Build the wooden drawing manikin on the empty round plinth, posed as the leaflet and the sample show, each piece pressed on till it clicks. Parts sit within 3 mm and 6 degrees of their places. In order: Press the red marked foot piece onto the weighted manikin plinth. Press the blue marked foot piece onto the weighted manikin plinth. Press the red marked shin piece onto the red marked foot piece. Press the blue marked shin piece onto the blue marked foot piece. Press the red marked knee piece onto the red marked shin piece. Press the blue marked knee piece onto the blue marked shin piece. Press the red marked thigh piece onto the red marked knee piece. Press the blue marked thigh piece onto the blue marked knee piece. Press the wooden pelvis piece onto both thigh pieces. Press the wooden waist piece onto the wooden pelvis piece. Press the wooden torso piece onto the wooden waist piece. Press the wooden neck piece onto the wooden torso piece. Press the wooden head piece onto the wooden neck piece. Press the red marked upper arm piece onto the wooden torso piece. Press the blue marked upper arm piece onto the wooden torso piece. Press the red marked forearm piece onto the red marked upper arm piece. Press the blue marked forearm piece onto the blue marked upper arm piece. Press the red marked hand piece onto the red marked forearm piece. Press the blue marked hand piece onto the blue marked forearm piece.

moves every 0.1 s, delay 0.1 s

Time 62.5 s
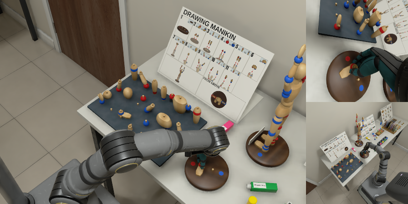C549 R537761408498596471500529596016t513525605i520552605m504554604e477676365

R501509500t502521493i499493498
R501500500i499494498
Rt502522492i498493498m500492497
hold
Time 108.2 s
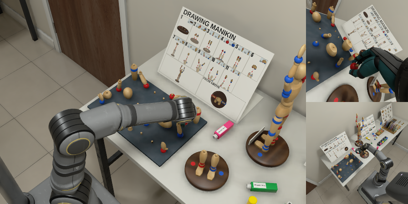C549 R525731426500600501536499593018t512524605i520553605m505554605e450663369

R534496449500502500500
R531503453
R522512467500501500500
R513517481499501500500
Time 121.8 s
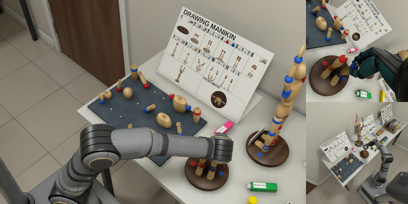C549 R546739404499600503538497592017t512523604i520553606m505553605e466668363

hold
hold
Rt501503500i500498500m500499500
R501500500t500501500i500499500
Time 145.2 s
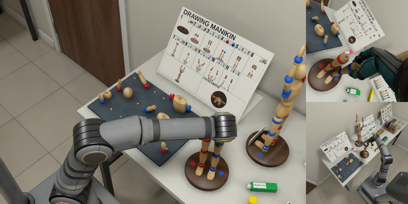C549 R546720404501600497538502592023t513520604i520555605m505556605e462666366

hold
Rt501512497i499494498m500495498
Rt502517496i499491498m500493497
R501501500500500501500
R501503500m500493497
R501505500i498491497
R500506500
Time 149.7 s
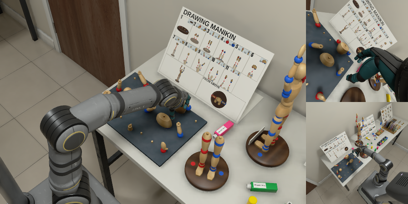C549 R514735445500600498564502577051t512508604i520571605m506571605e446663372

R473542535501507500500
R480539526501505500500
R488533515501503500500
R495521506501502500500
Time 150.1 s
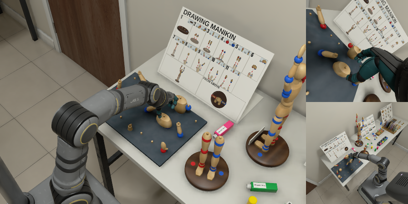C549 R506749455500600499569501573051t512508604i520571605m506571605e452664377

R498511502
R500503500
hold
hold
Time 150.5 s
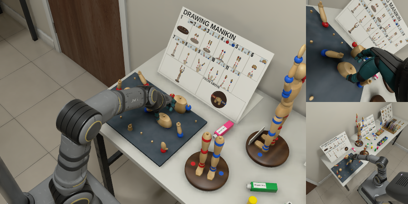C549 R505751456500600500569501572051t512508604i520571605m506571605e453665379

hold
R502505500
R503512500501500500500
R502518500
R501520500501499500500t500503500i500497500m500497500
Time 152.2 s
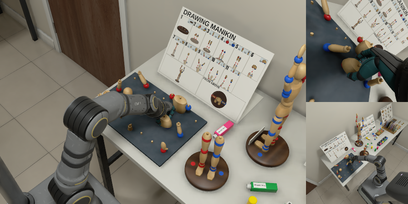C549 R506761456500600501569500573036t513514605i520563605m505562606e456666383

Rt502529492i499488497m499488495
R501498500t502527492m499488496
R501488500t502527492i498486497m499486496
R502475499
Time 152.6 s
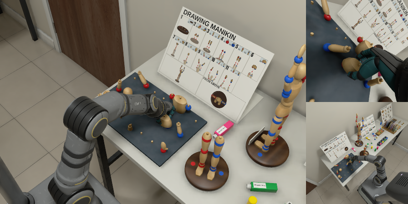C549 R506760456500600501569500573033t513516604i520562605m505562605e456666382

R504458496500498500500
R507447491500496500500
R512442484499494500500
R517443477499492500500
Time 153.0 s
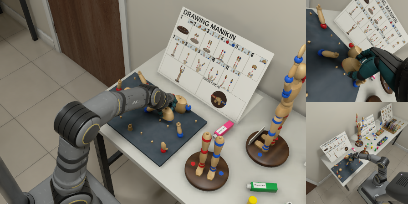C549 R508742453500600500566500575033t513516604i519562605m505562605e449663375

R522448470500491501500
R526453463500491501500
R530458458500491501500
R533461455500490500500
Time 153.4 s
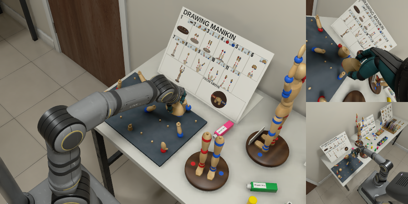C549 R517725440500600500557500582033t513516605i519562605m505562605e443662371

R534464454500490500500
R534465454500491500500
R534466454500492500500
R534467454500492500500
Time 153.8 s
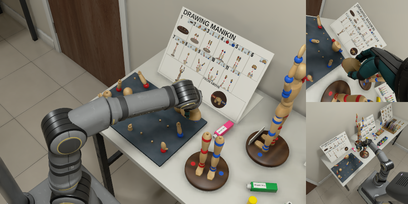C549 R530710422500600501546499589033t513516605i519562605m505562605e447662369

R534471453499492500500
R532478455499493501500
R525494466
R516508479500497500500
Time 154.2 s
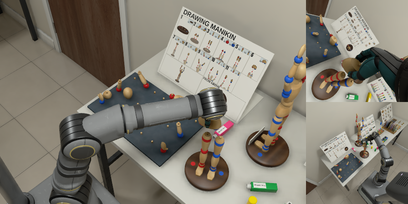C549 R540703408499600500539500592033t513516605i519562605m505562605e457665367

R507511491
hold
hold
hold
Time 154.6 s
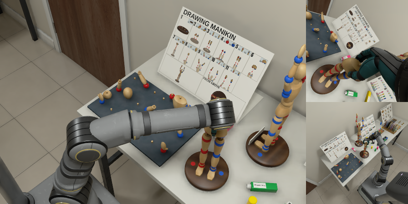C549 R542706405500600500538500593033t513516605i519562605m505562605e458665366

R500500501
R500502501t501527491
R499504501501499500500
R499506501
R500506500
R500506500
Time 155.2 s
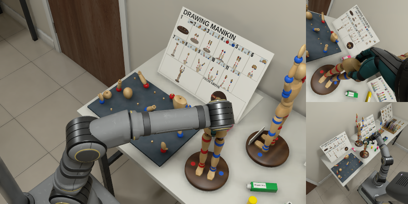C549 R541708406500600501537499593033t512516604i519562605m505562606e458665366

R501506500
R500506500
R500506501
R500506500
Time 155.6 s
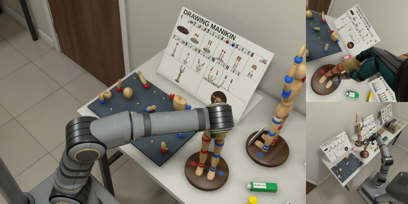C549 R541710406500600501537499593033t512516604i519562605m505562606e458665366

R501508500
R501509500
R500511501499499501500
R500513501
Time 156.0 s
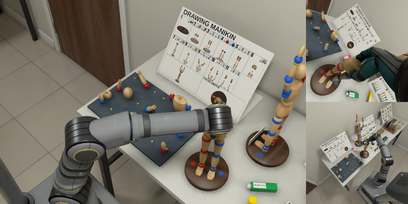C549 R541710406501600501537498593033t512516604i519562605m505562605e458665366

R501500501500500501500
hold
Rt504528492
hold
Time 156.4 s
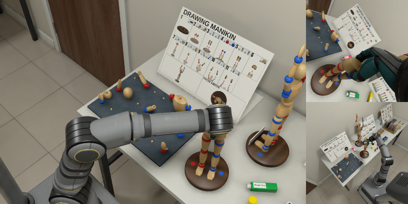C549 R541711406500600501537499593034t511516604i519562605m505562605e458665366

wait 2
R500499500t502516497i500492499m500492498
R500499500499499500500t500501500i500499500m500499500
Rt500499500i500501500m500501500
Rt500499500i499502500m500502500
Rt500499500i500502500m500502500
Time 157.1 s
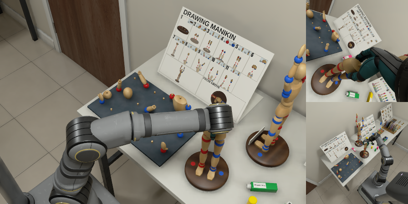C549 R541710406500600500536500593039t512513604i519564606m505564606e458665366

Rt500498500i500503500m500503500
Rt500494500i500507500m500506500
Rt501495500i500505500
Rt501497500
hold
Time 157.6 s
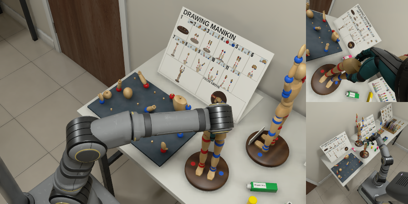C549 R541710406500600500536500593049t512508604i519570606m505570606e458665366

hold
Rt500501500m501500499
R500495500
R500484500
R495475505i501499500
R485470514500498500500
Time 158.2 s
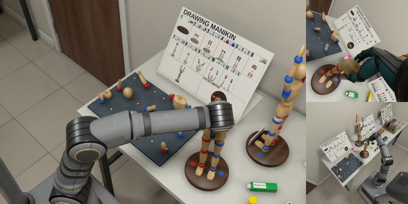C549 R541706406500600500536500593048t512509604i520570606m506570605e458665366

R473477525500496500500
R463493534500495500500
R457510539500495501500
R455520541500494501500
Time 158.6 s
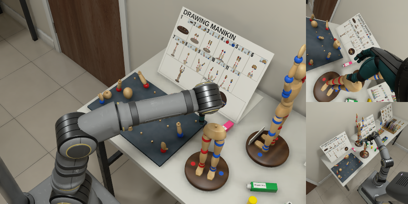C549 R529702417500600500531500595048t512509604i520569606m506570605e449663369

R456524540500493501500
R456525540500493500500
R456525540500493500500
R456525540500493500500
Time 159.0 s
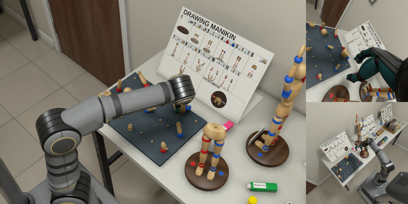C549 R513711432500600500523500597048t512509604i520569606m506570605e440662370

R457526540500492500500
R457525540500492500500
R457525540500492501500
R456525540500492501500
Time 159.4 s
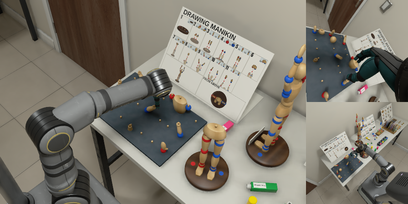C549 R496720447500600500514500599048t512509604i520569606m506570605e437662370

R456526540500492500500
R456525540501492500500
R457525539501492500500
R457525539501493500500
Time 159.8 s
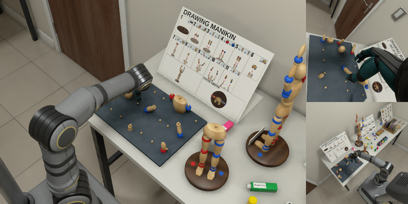C549 R480730461500600500504500600048t512509604i520569606m506570605e441662373

R457525540500493500500
R456524540500493500500
R457525540501493501500
R457527540501494500500
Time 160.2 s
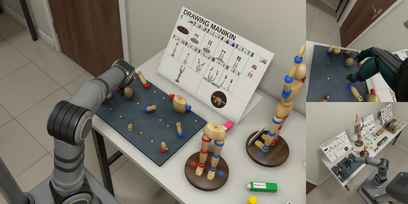C549 R464739476500600499495501600048t512509604i520569606m506570605e450664380

R459530538501494500500
R463533535500495500500
R471534527500496500500
R482531517501497500500
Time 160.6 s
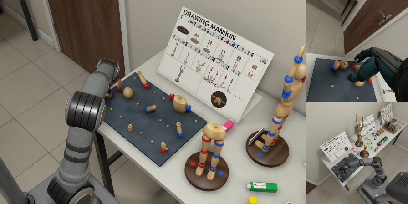C549 R450751489500600499488501599048t512509604i520569606m506570605e455670393

R492524508501498500500
hold
hold
R501500500
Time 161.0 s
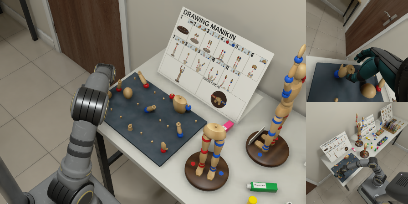C549 R448757491500600499486500599048t512509604i520569606m506570605e456672397

hold
hold
R503507501
R505515502
R505519502501500500500
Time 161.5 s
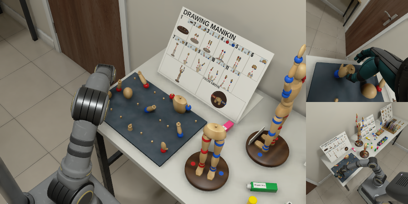C549 R448759492500600500486500599048t512509604i520569606m506570605e456673398

R503518501
R501511500
hold
hold
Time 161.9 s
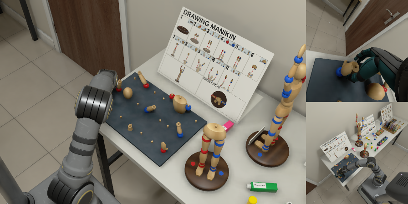C549 R449764492500600500486500599048t512509604i520569606m506570605e457675400

Rt500503500i500497499m500497500
Rt500505500i500495499m500495500
Rt500505500i500495500
Rt500505500i500495500m500495500
Rt500504500i500496500m500495500
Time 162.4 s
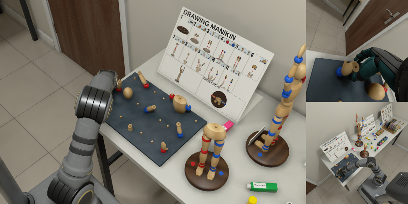C549 R449764492500600500486500599037t513514604i520563605m506565605e457675400

Rt500504500i500495500
Rt500504500i500496500m500496500
Rt500501500i500496500m500496500
Ri499500500m499500500
Rt500505500i499499500m500499500
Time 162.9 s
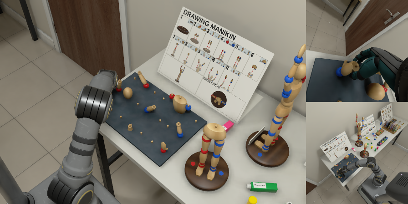C549 R449764492500600500486500599031t512516605i521559605m506560605e457675400

Rt501510498i499497499m500498499
Rt501512498i499495499m500496499
R501498499
R502489499t501511498i500493499m500494499
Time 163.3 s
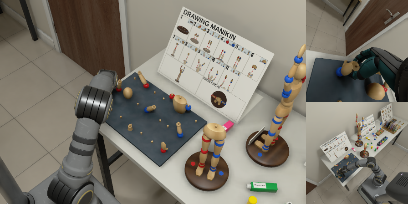C549 R449764492500600500486500599030t513518604i520560605m505560605e457675400

R504477496500501500500
R513466488500503500500m500494498
R523460478500504500500t500511498i499494499
R533460470500505500500
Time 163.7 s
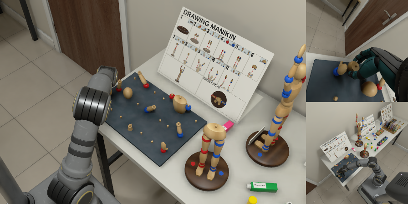C549 R452756490500600500488500599029t513518605i521559605m506560605e456670393

R538463465499505500500
R541467462499506500500
R543469460499506500500
R543471460500507500500
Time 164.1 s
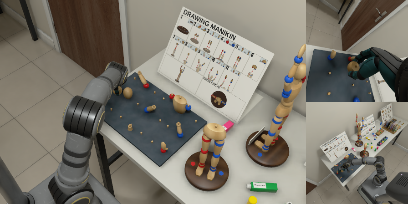C549 R465742477500600500495500600029t512518605i520559605m506560605e451664379

R543471460500507501500
R543471460500507501500
R544470460499507500500
R544470460499508500500
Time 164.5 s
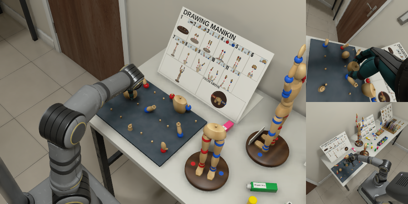C549 R480732462500600501504499600029t512518605i520559605m506560605e440662373

R544470460499508500500
R544470460500508500500
R544470460500508500500
R544471460499508500500
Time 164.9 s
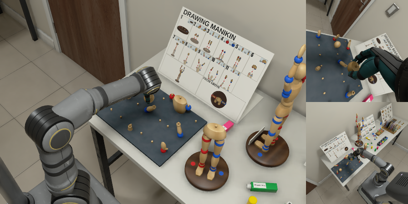C549 R498720446500600501515499599029t512518605i520559605m506560605e436662371

R544471460499508500500
R543471460499508500500
R543471460500508500500
R543471460500508500500
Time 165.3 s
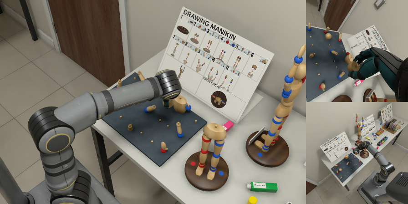C549 R513709431500600500525500597029t512518605i520559605m506560605e440662370

R543471461500507500500
R544472461499507500500
R544473461500506500500
R543478460500506500500
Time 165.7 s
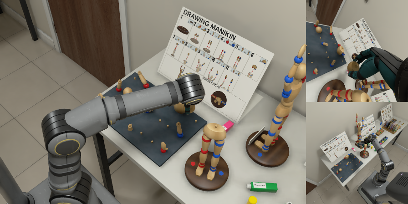C549 R527699419500600500532500595029t512518605i520559605m506560605e449663368

R541486462500505500500e533508488
R531499472
R519510483500502500500
R507511494
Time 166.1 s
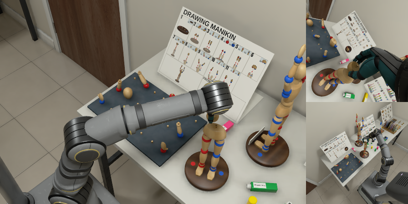C549 R540696406500600500537500593029t512518605i520559605m506560605e459665365

R502507498
Rt502511498i499495499
hold
hold
